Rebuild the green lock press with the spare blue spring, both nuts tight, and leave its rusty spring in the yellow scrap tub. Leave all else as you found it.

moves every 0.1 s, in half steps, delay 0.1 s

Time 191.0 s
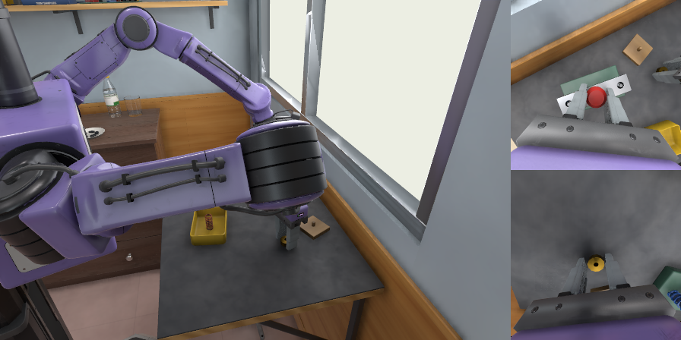C530 R518642396500600500448500586035e507546324 L519619448534593485459500409033e431520447

L500512500
hold
hold
R500500500500500500479 L499500501
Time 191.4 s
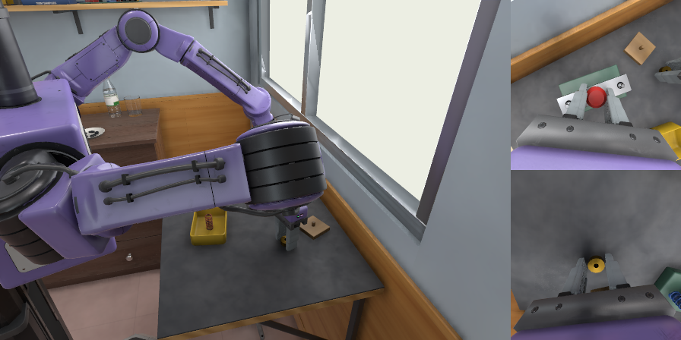C530 R518642396500600500448500586035e508546324 L519621448534593485459500409033e432522447

hold
hold
hold
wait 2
L500502500500500500515
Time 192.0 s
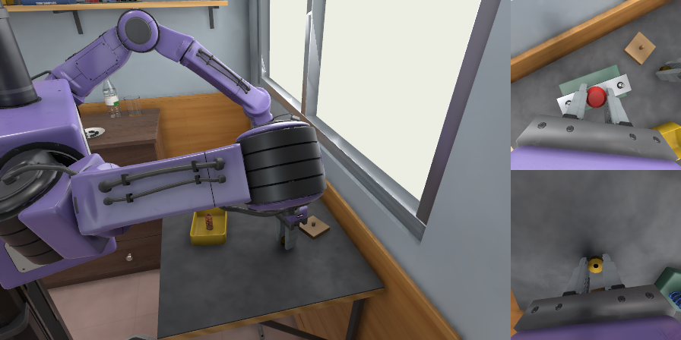C530 R518642396500600500449500586026e508546324 L519621448534593485459500409033e432522447

hold
hold
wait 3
R500498500 L500494500
R500492500 L500486500
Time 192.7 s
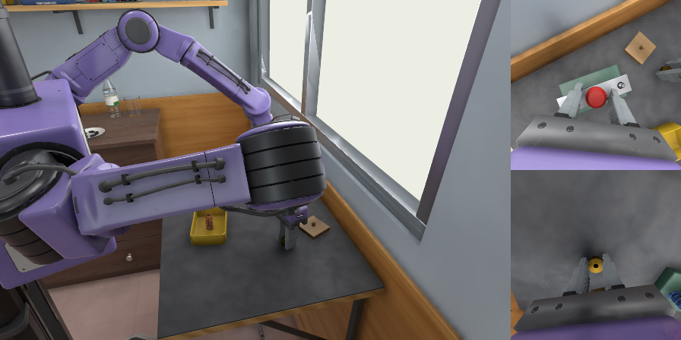C530 R518642396500600500449500586026e508546324 L519621448534593485459500409048e432522447

R500480506 L500470500
R499464517 L500452500
R499448538 L491446511500500503500
R499436565501502499500 L475456532504500510500
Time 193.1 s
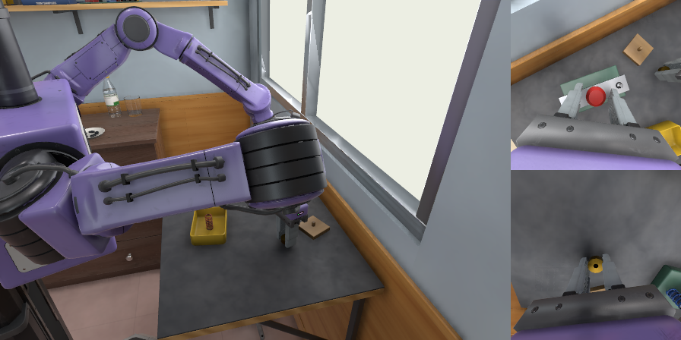C530 R518640396500600500449500586026e507545324 L519618448535593485459500409048e431520447

R500426594 L458484561506500516496
R501422616500504500500 L445518586510500523500
R502418632 L436550602511500528491
R500420636500504500500 L428570609512500532500
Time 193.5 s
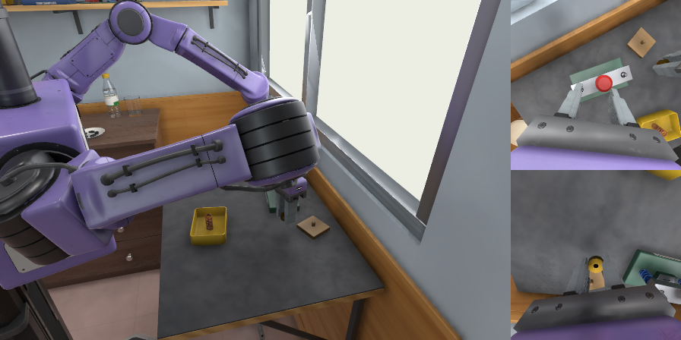C530 R519629409500600500449500586026e506541333 L514613455528595488459500409048e429517448

R499426623 L425578612514500531487
R498440603 L425580612514500531500
R498454574 L433572599513500526500
R499472547 L445560580510500523500e512542529
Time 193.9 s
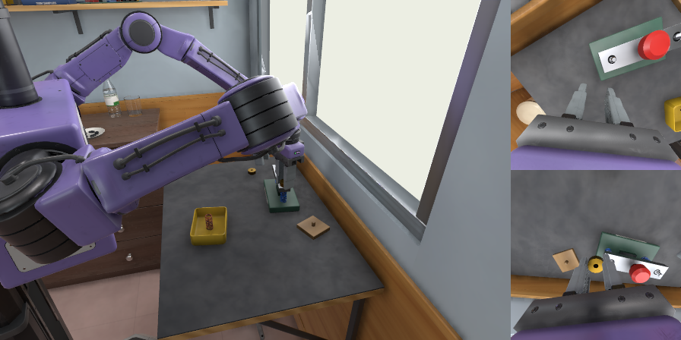C530 R519616431500600499451501587026e499540353 L502627475510599495459500409035e432525454

R501484526 L461542556507500517500
L477526534
L487514519
R500498500 L494506508
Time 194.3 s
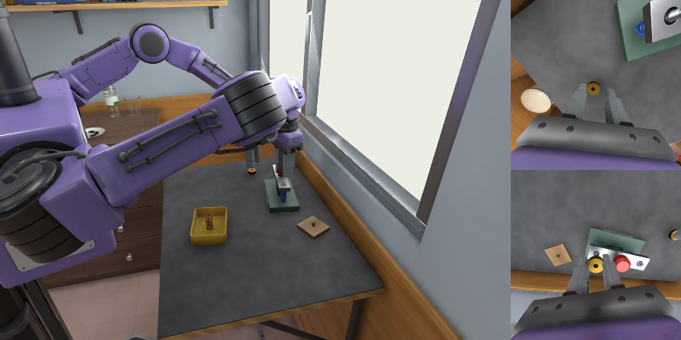C530 R519614435500600500451500587026e498540356 L496633484501600499459499409035e433529457

L497502503501500501500
L499500501
hold
hold
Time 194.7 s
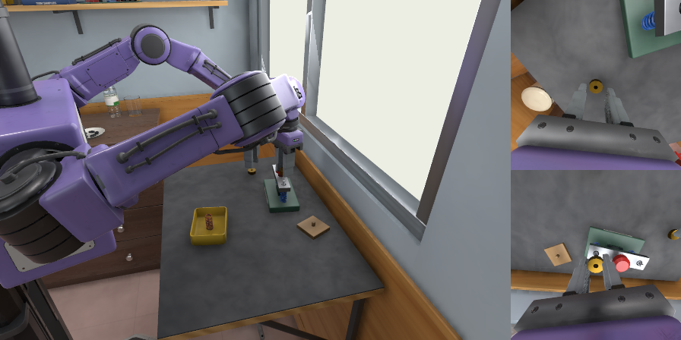C530 R519613435500600500451500587026e498540356 L495634486500600500459500409035e433530457

hold
R500506500500492500500 L499514499500498500500
R500516500500482500500 L497530500
R500524500500474500500 L499540501500496500500
R500528500500472500500 L499542501
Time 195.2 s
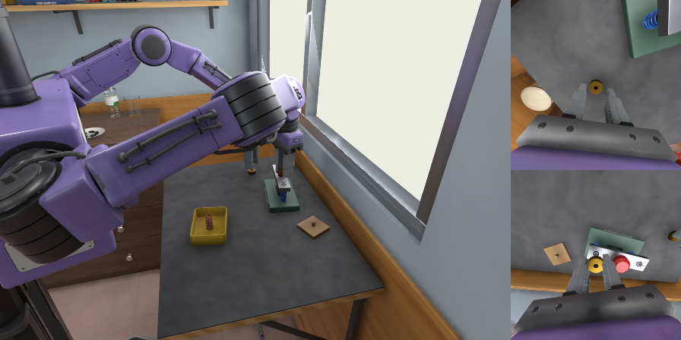C530 R519614435500600500448500585026e498541356 L495636485500600500460500408035e434531457

R500528500500480500500 L499534501501496499500
R500526500 L499522501
R500522500 L497512500
R500518500
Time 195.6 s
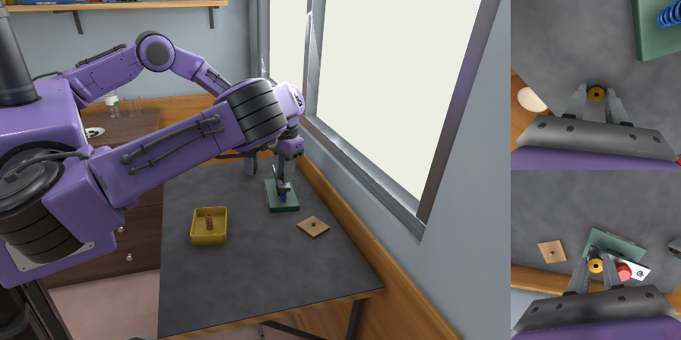C530 R519619435500600500438500578026e499543357 L495642486500600500462500408035e435534457

L500502500
hold
L501500501499500501480
hold
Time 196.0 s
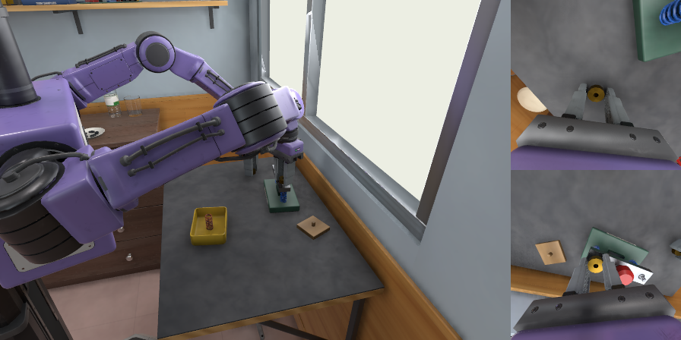C530 R519621435500600500438500578026e499544357 L495642486500600500462500407035e436535457

hold
L501500501500500500500
hold
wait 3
R500504500500546500500 L501500499
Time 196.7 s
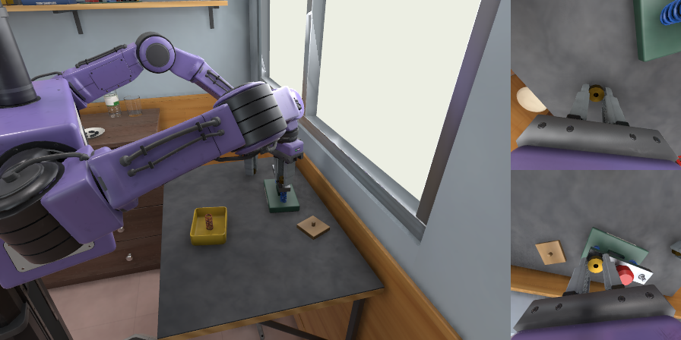C530 R519621435500600500438500578026e499544357 L495642486500600500462500407026e436535458

R500504500500590500500
R500504500500630500500
R500504500500644500500e497496503
R500504500500648500500
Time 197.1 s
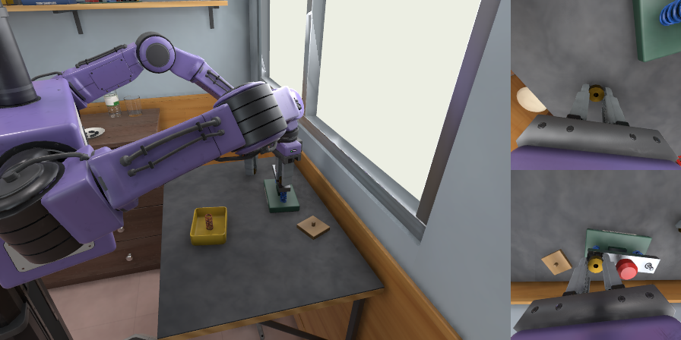C530 R519621435500600500470500595026e499544357 L495642486500600500462500407026e436535457

R500504500500648500500
R500504500500650500500
R500504500500650500500
R500504500500650500500
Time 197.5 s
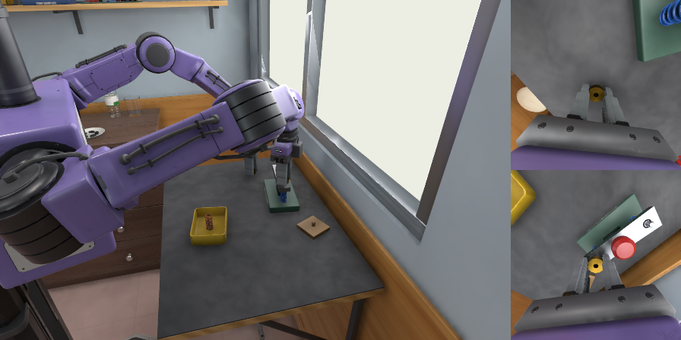C530 R519621435500600500548500588026e498544357 L495642486500600500462500407026e436535457

R500504500500650500500
R501504499500650500500
R501504499500650500500
R501504499500650500500e497494503
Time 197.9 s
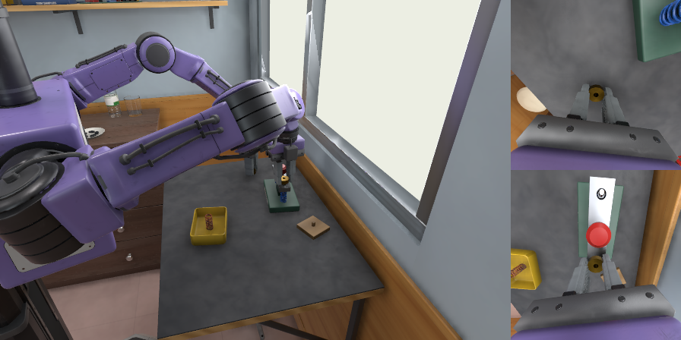C530 R519621435500600500599500514026e498544357 L495642486500600500462500407026e436535457

R501504499500650500500
R500504500500650500500
R500504500500650500500
R500504500500650500500
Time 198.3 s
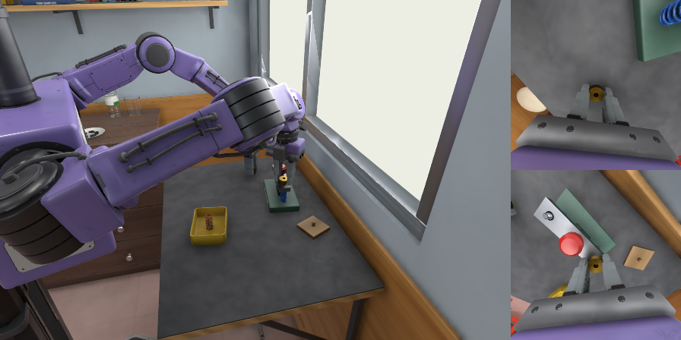C530 R519621435500600500584500446026e498543358 L495642486500600500462500407026e436535457

R500504500500650500500
R500504500500650500500
R500504500500650500500
R500504500500650500500
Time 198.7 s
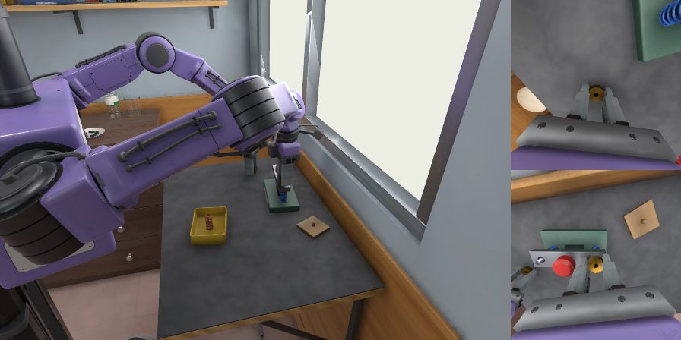C530 R519621435500600500507500400026e498542358 L495642486500600500462500407026e436535457

R500504500500650500500
R500504500500650500500e496492504
R500504500500650500500
R500504500500650500500
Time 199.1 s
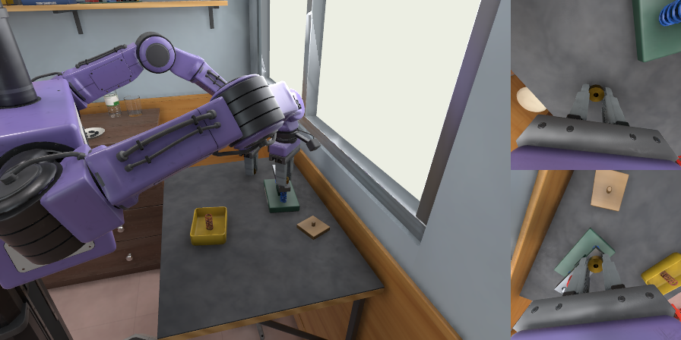C530 R519621435500600500440500420026e498542358 L495642486500600500462500407026e436535457

R500504500500650500500
R500504500500650500500
R500504500500642500500
R500504500500604500500
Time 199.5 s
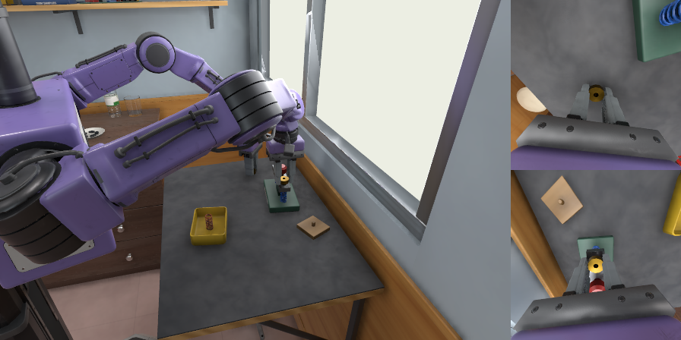C530 R519621435500600500401500489026e497541358 L495642486500600500462500407026e436535457

R500504500500560500500
hold
hold
hold
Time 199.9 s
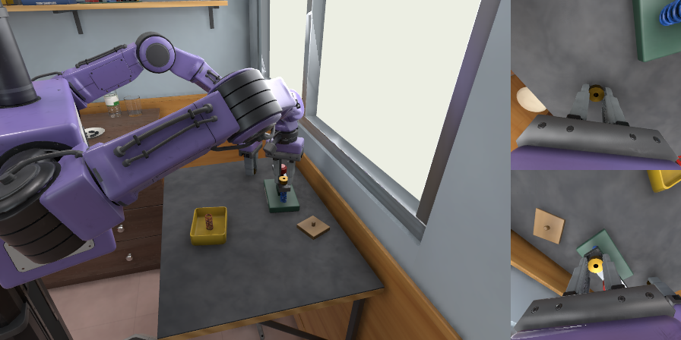C530 R519621435500600500406500534026e497540359 L495642486500600500462500407026e436535457

hold
R500504500500500500510
R500504500500500500509
hold
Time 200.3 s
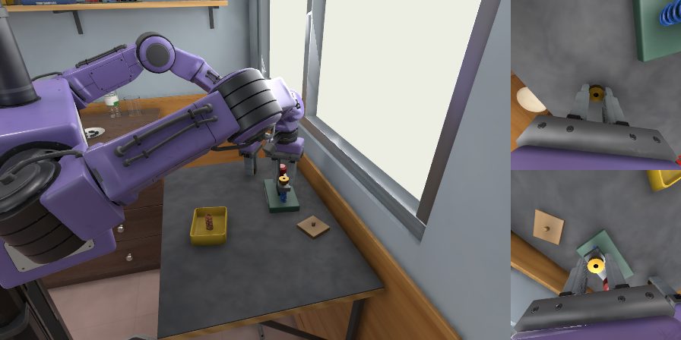C530 R519621435500600500406500534035e497540359 L495642486500600500462500407026e436535457

hold
R500498500500476500500
R500498500500432500500
R500498500500390500500
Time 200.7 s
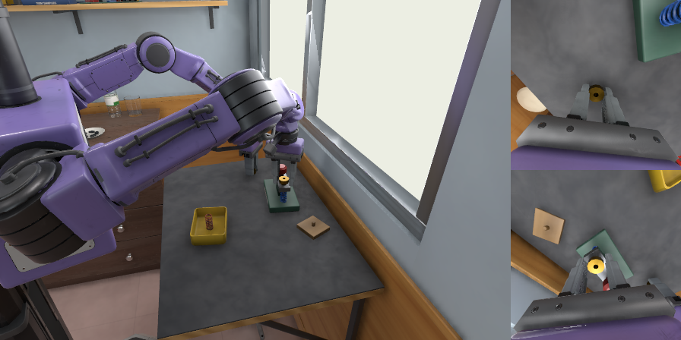C530 R519621435500600500403500523035e497541359 L495642486500600500462500407026e436535457

R500500500500366500500
R500500500500356500500
R500500500500352500500e500500500
R500498500500352500500
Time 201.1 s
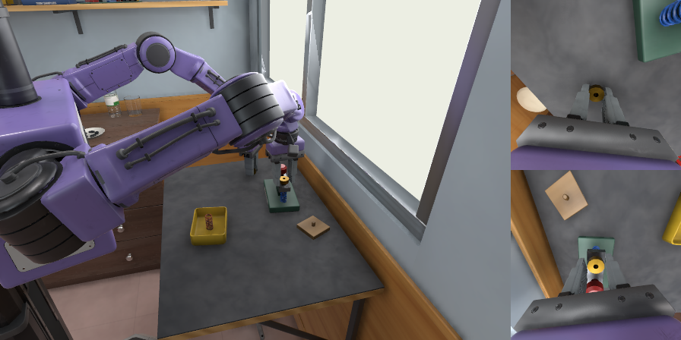C530 R519621435500600500409500459035e497541358 L495642486500600500462500407026e436535457

R500498500500352500500
R500498500500352500500
R500500500500352500500
R500500500500350500500
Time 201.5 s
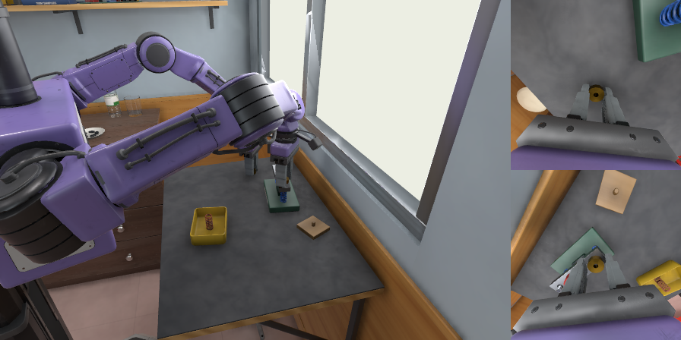C530 R519621435500600500468500405035e497541358 L495642486500600500462500407026e436535457

R500500500500350500500
R500500500500352500500
R500500500500352500500
R500500500500352500500
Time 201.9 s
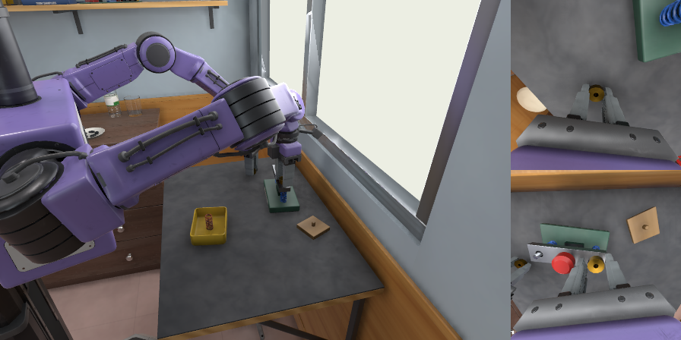C530 R519621435500600500548500412035e498543358 L495642486500600500462500407026e436535457

R500500500500352500500
R500500500500352500500
R500498500500350500500
R500498500500350500500
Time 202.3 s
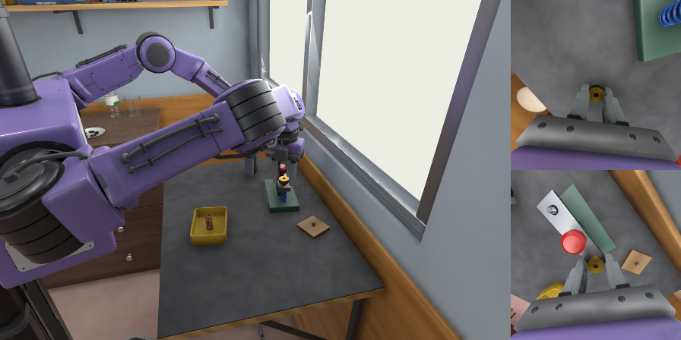C530 R519621435500600500597500475035e498543358 L495642486500600500462500407026e436535457

R499498499500350500500
R499500499500352500500
R499500499500352500500
R500500500500352500500
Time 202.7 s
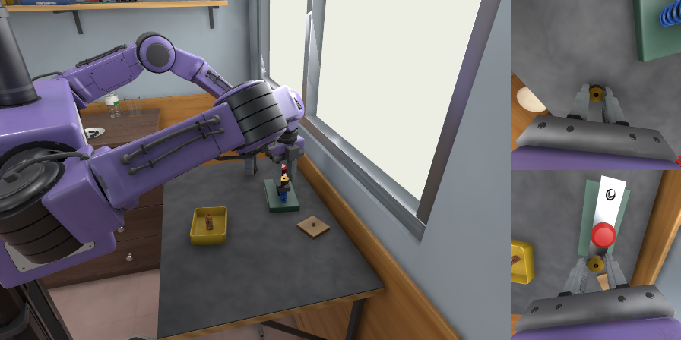C530 R519621435500600500578500563035e499544357 L495642486500600500462500407026e436535457

R500500500500352500500e499496501
R500500500500352500500
R500500500500352500500
R500500500500352500500
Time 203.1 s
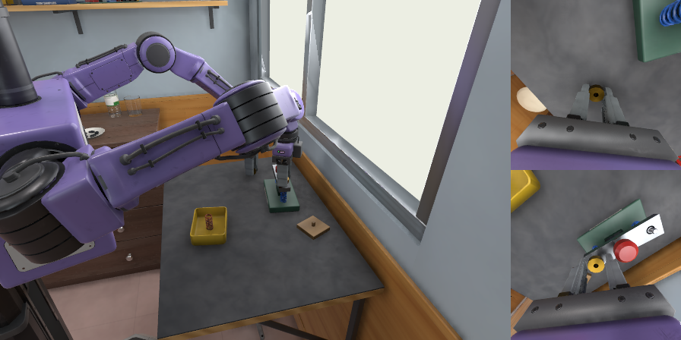C530 R519621435500600500518500598035e499544357 L495642486500600500462500407026e436535457

R500500500499350501500
R500498500500376500500
R500498500500420500500
R500500500500462500500
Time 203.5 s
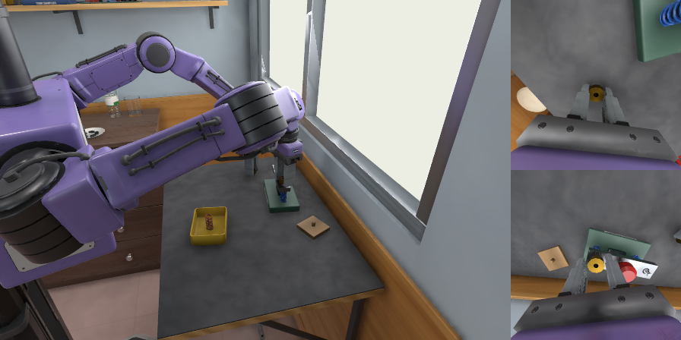C530 R519621435500600500441500580035e499544357 L495642486500600500462500407026e436535457

R500500500
R500500500500496500480
hold
hold
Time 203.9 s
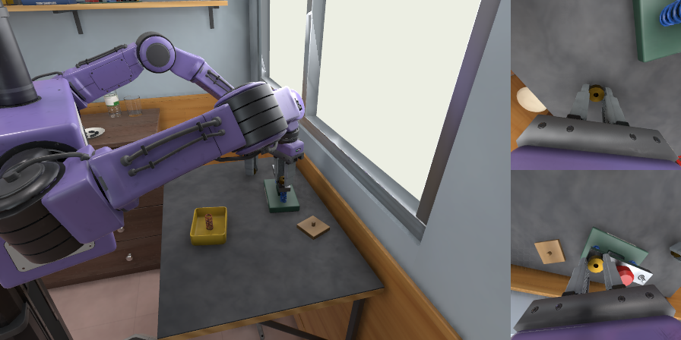C530 R519621435500600500436500577026e499544357 L495642486500600500462500407026e436535457

hold
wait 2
R500500500500546500500
R500500500500592500500
R500500500500630500500
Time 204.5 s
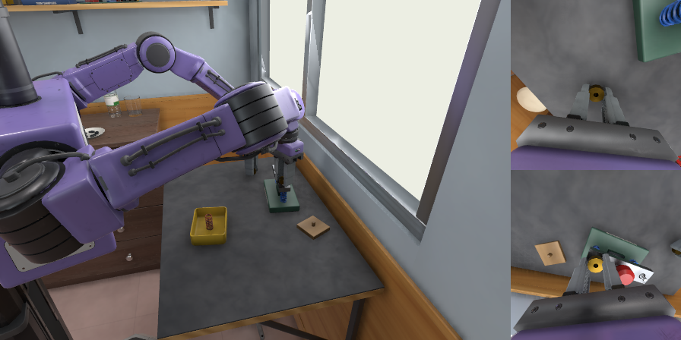C530 R519621435500600500444500583026e499544357 L495642486500600500462500407026e436535457

R500500500500644500500
R500500500500648500500
R500500500500648500500
R500500500500648500500e496492504
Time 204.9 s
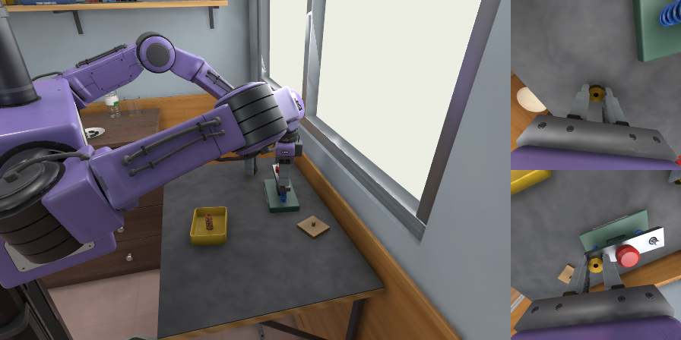C530 R519621435500600500519500598026e499544357 L495642486500600500462500407026e436535457

R500500500500648500500
R500500500500648500500
R500500500500648500500
R500500500500648500500
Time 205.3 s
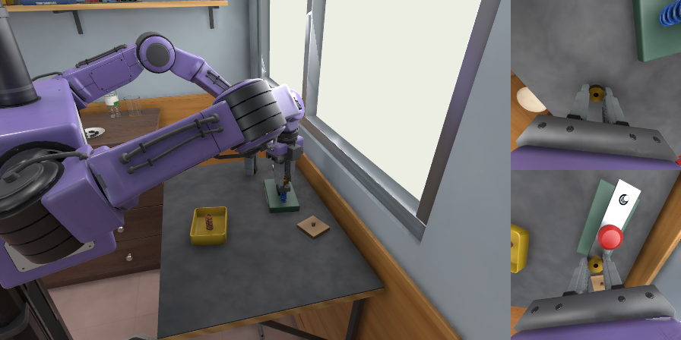C530 R519621435500600500585500553026e498543357 L495642486500600500462500407026e436535457

R500500500500650500500
R500500500500650500500
R500500500500650500500
R500500500500648500500
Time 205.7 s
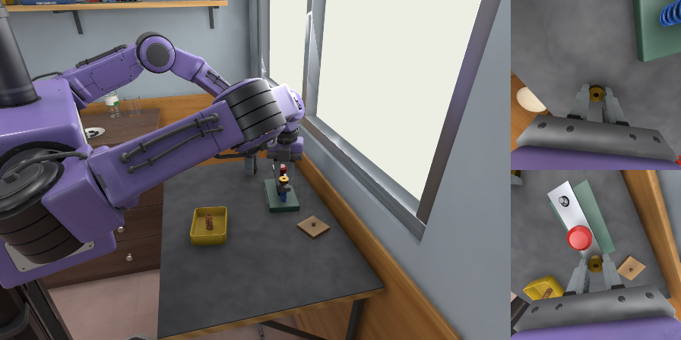C530 R519621435500600500597500474026e498543357 L495642486500600500462500407026e436535457

R500500500500648500500
R500500500500648500500
R500500500500648500500e496492504
R500500500500650500500
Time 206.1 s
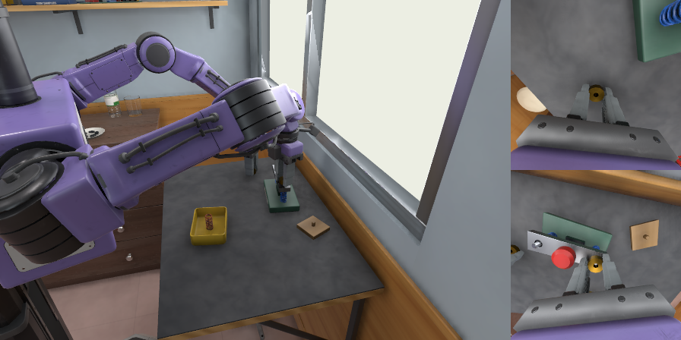C530 R519621435500600500547500412026e498543357 L495642486500600500462500407026e436535457

R500500500500650500500
R500500500500650500500
R500500500500648500500
R500500500500648500500
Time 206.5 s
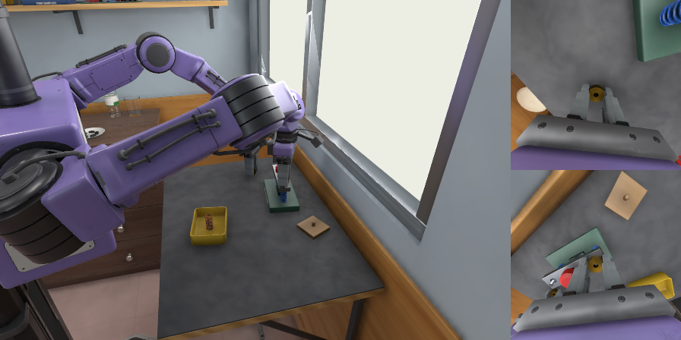C530 R519621435500600500467500406026e498542358 L495642486500600500462500407026e436535457

R500500500500648500500
R500500500500648500500
R500500500500648500500
R500500500500650500500e494490505
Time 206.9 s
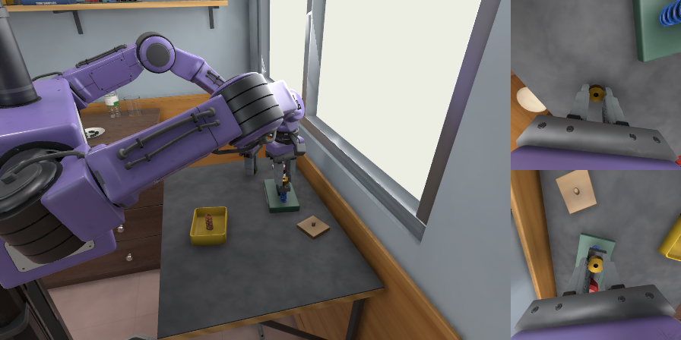C530 R519621435500600500408500460026e497541358 L495642486500600500462500407026e436535457

R500500500500642500500
R500500500500604500500
hold
hold
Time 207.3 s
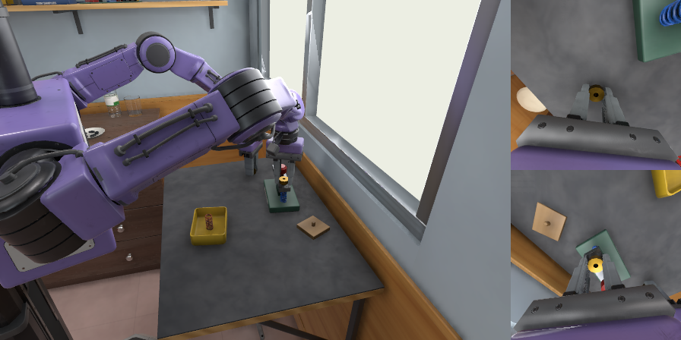C530 R519621435500600500404500529026e497540359 L495642486500600500462500407026e436535457

R500500500500506500500
hold
hold
R500500500500500500510
R500500500500500500509
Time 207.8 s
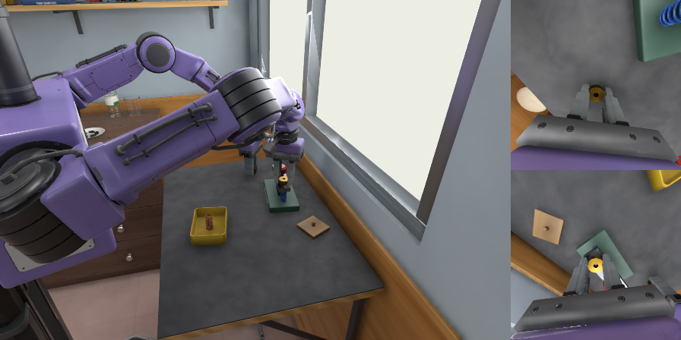C530 R519621435500600500406500534026e496540359 L495642486500600500462500407026e436535457

hold
hold
R500500500500476500500
R500500500500432500500
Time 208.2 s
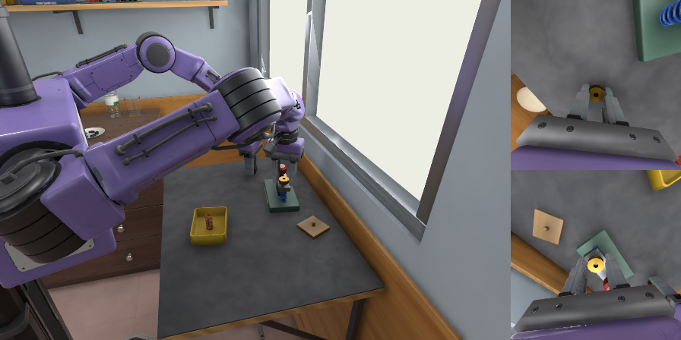C530 R519621435500600500406500534035e496540359 L495642486500600500462500407026e436535457

R500500500500390500500
R500498500500364500500
R500498500500356500500
R500498500500352500500
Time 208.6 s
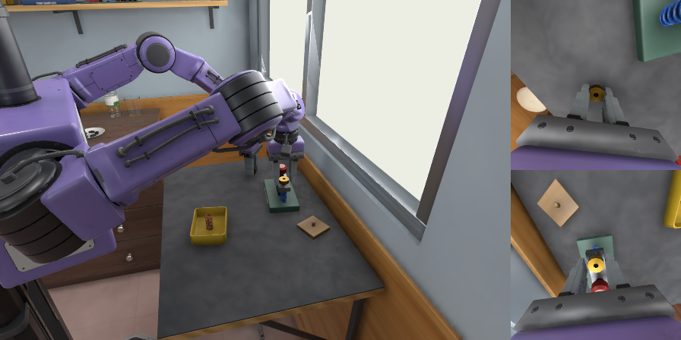C530 R519621435500600500402500478035e497541359 L495642486500600500462500407026e436535457

R500500500500352500500
R500500500500352500500
R500500500500352500500
R500500500500352500500
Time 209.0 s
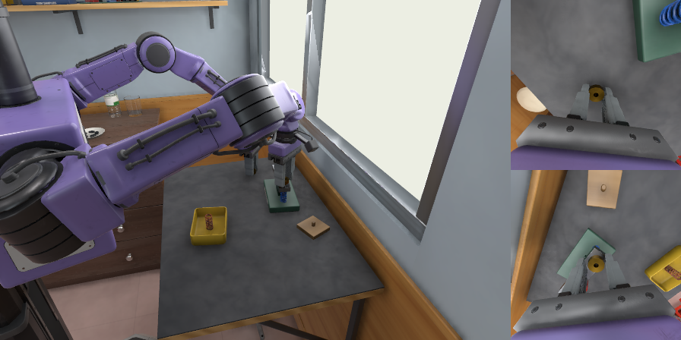C530 R519621435500600500459500409035e498542358 L495642486500600500462500407026e436535457

R499500499500352500500
R499500499500352500500
R500500500500350500500
R500500500500350500500
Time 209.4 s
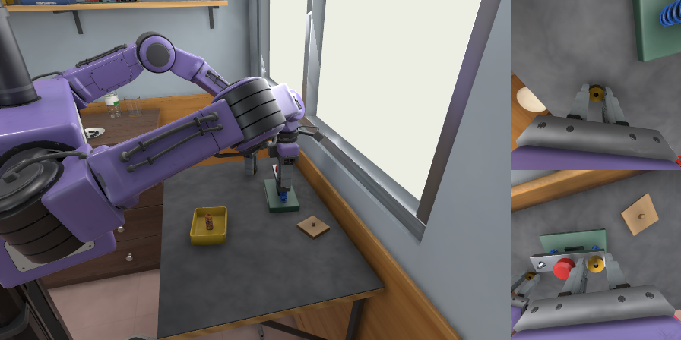C530 R519621435500600500529500404035e498543358 L495642486500600500462500407026e436535457

R500500500500352500500
R500500500500352500500e499498499
R500500500500352500500
R500500500501350501500
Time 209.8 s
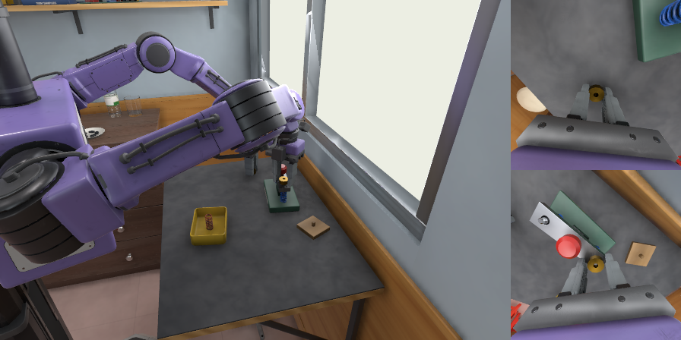C530 R519621435500600500590500456035e498543357 L495642486500600500462500407026e436535457

R500500500500350500500
R500500500500352500500
R500500500500352500500
R500500500500352500500
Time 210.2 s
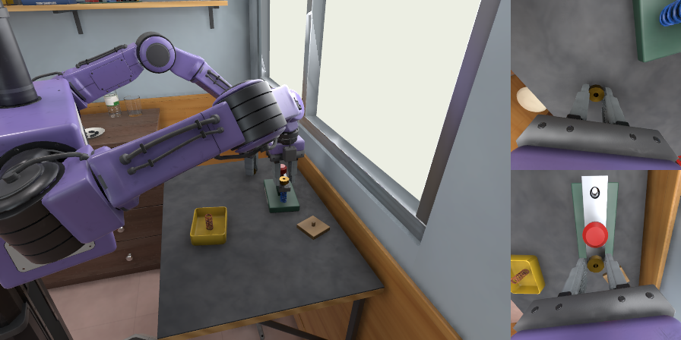C530 R519621435500600500593500536035e498543357 L495642486500600500462500407026e436535457

R500500500500352500500
R500500500500352500500
R500500500500352500500
R500500500499352501500
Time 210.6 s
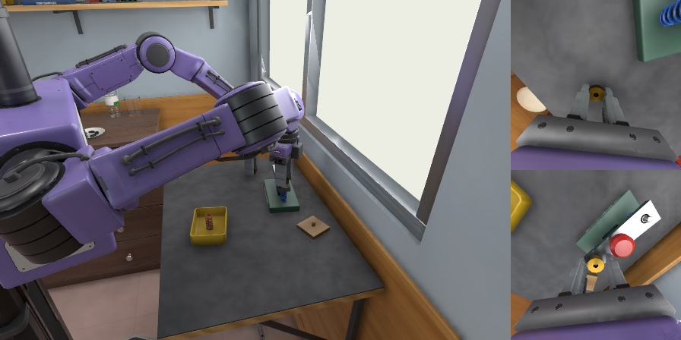C530 R519621435500600500537500593035e499544357 L495642486500600500462500407026e436535457

R500500500499350501500
R500498500500350500500
R500498500500376500500
R500500500500420500500
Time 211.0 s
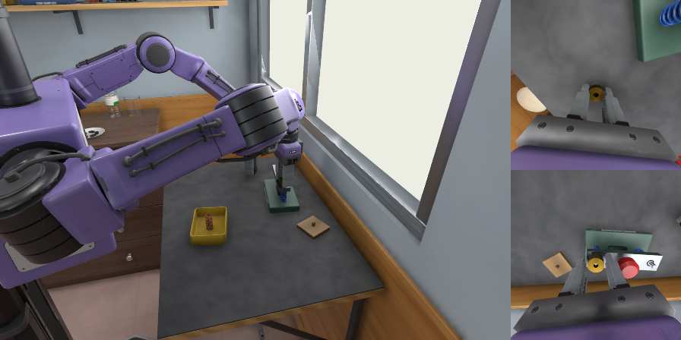C530 R519621435500600500457500590035e499545357 L495642486500600500462500407026e436535457

R500500500
hold
R500500500500496500480
hold
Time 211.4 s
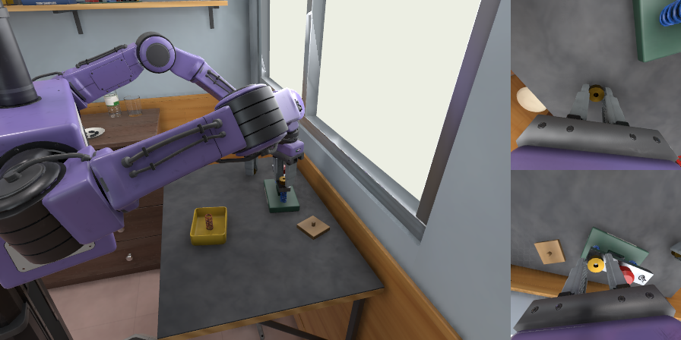C530 R519621435500600500436500577031e499545357 L495642486500600500462500407026e436535457

hold
hold
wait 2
R500500500500546500500e497494503
R500500500500592500500
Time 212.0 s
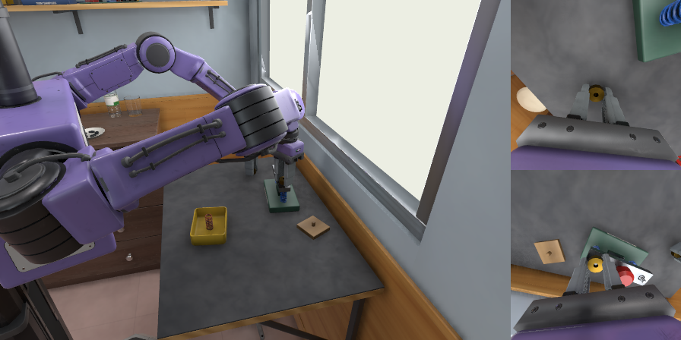C530 R519621435500600500436500577026e499545357 L495642486500600500462500407026e436535457

R500500500500630500500
R500500500500644500500
R500500500500648500500
R500500500500648500500
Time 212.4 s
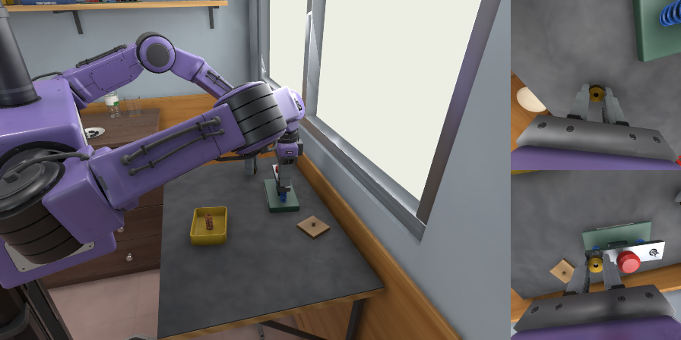C530 R519621435500600500498500600026e499544357 L495642486500600500462500407026e436535457

R500500500500648500500
R500500500500648500500
R500500500500648500500
R500500500500648500500e497494503
